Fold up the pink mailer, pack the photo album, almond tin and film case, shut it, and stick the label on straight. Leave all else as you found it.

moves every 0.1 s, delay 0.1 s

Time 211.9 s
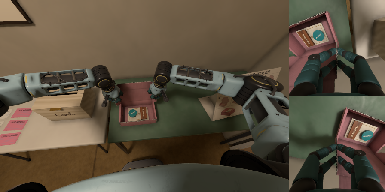C555 R517629342495598519408503461000t519494630i519506630m481506630r481494631e591570302 L460629336501598519402497520000t519506630i519494630m481494630r481506630e400553282 E492555

R495500496501516502500 L505500497502484499500
R493500495502521502500t500522486i499466473m499465473 L507500496502479498500
R493500495502523503500 L508500496502477497500
R492500495502524503500 L508500497503476497500
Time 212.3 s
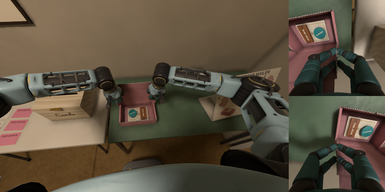C555 R516630341497598521402501481000t519494630i519506630m481506630r481494631e589571302 L462630335499598521400499499000t519506630i519494630m481494630r481506630e402553283 E492555

R493500496503523503500 L508501497503477498500
R495502493506516503500 L506503494506484499500e504501503
R498504490509508502500 L504504490509492500500
R501505487512503502500 L502506487512497500500t500478486m500535472
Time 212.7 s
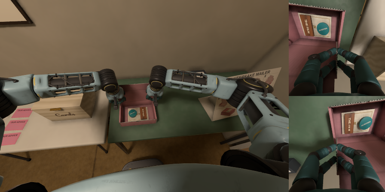C555 R514630339499596526400498501000t519494630i519506630m481506630r481494631e588573302 L464630334495596526402501479000t519506630i519494630m481494630r481506630e403554284 E492555

R501506486513501501500 L501506486513499501500
R501507486513500501500 L501508486513500501500
R501508486513500501500 L501508486513500501500
R501509487514500502500 L501509487513500501500
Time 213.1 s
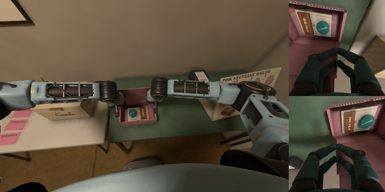C555 R514632335498591540400497501000t519494630i519506630m481506630r481494631e591575300 L464632330494591540402503479000t518506630i519494630m481494630r481506630e400555282 E492555

R501509486514500502500 L501510486514500501500
R502512485517500502500 L501513484517500502500
R502515483519500502500e502513491 L502516483520500502500
R502515484519499501500 L501515484519501503500
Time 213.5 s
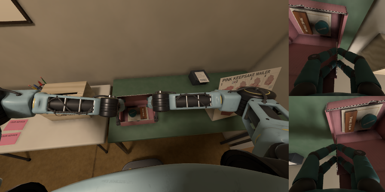C555 R515636331495582557400494501000t519494630i519506630m481506630r481494630e593579297 L465636326493582557402505480000t518506630i519494630m481494630r481506630e400560282 E492555

R502513486516498500500 L501513487516502503500
R502511489514497499500 L500512489513503503500
R502511490513497499500 L500511490512503503500
R502511491512497499500 L499511491512503504500e508512502
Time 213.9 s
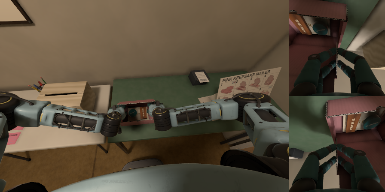C555 R515640328494571570400495496000t519494630i519506630m481506630r481494631e593583294 L465640323492571570402505483000t518506630i519494630m481494630r481506630e402566281 E492555

R502511492512497498500 L499512491512503504500e509513502
R502511492512497498500t501522487i499466474m499465472r499535472 L500512492511503504500e507518498
R502512492513497498500 L499513492512503505500e503526492
R502516492516497498500 L499517492515503505500e503536485
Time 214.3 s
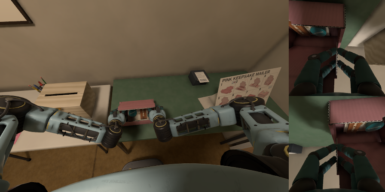C555 R516645326493560579400498492000t519494630i519506630m481506630r481494631e592587292 L464644320491560579401502488000t518506630i519494630m481494630r481506630e404572281 E492555

R502519491519497498500 L499520491518503506500e505541481
R502515492515497498500 L499516492514503504500e504532484
R501508495 L499509494508502503500
L500503497
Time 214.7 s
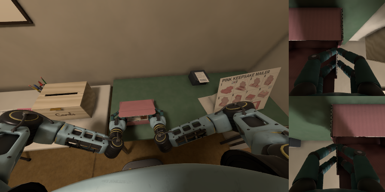C555 R517649324491546588401502489000t519494630i519506630m481506630r481494631e589591290 L464649319491546589400499491000t518506630i519494630m481494630r481506630e405583276 E492555

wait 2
Rt500517491i499473482m499472481r499528481 L500500499
Rt500506497i500490495m500490495r500510495
Rt500499500i500501500m500501500r500499500
Rt500497500i500503500m500503500r500497500
Rt500495500i500505500m500505500r500495500 Lt500478487
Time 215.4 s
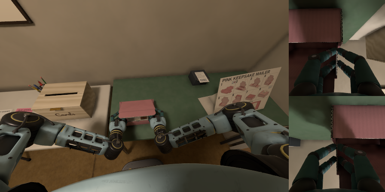C555 R517649324491546588401502489001t519491630i519508631m481509631r481492631e589591290 L464649318491545589400498491000t518506630i519494630m481494630r481506630e405583276 E492555

Rt500489501i500512500m500511500r500488500
Rt500489501
Rt500494501i500508500r500492500
Ri500503500m500503500r500497500
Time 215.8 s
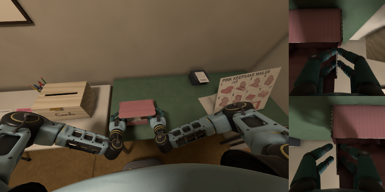C555 R517649324491546588401502489021t519481631i519518631m481518631r481481631e589591290 L464649318491545589400498491000t518506630i519494630m481494630r481506630e405583276 E492555

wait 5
R500499497
R501495490
R504491482
R516489480
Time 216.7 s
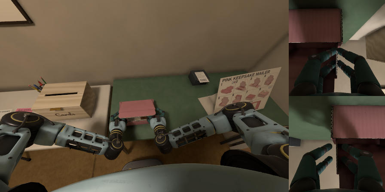C555 R517649322491546588401502489021t519481631i519519631m481519631r481481631e590592290 L464649318491545589400498491000t518506630i519494630m481494630r481506630e405583276 E492555

R531491484
R546494493e538477488
R553496500499501500500e542470486
R541491506493501500500
